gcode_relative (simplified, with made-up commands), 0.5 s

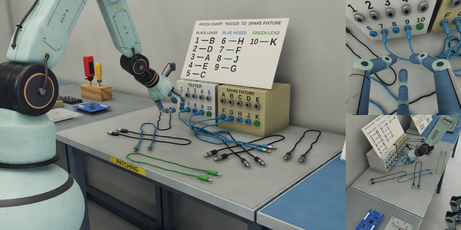R 557 89 101, 73 1 -69, -42 -78 -46, 27, tips 0 -21 146, 19 11 147, -19 11 146. Base. Camera -370 -846 415, 67 69 -26, 71 -70 -4

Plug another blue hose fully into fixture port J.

G91 G1 X-19.2 Y-36.3 Z7.1 A-17.7 B8.2 C21.3 S27.2
